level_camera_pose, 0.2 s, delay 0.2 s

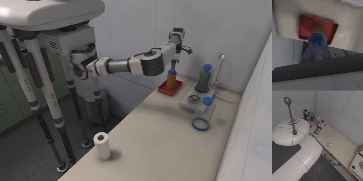R 232 508 953, 0 100 0, -15 0 -99, 20. Base. Camera 658, 0 58 82, 100 0 0
R558627488500600500485500401020 B500500500

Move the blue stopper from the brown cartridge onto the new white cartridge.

R558626488500600500485500401000
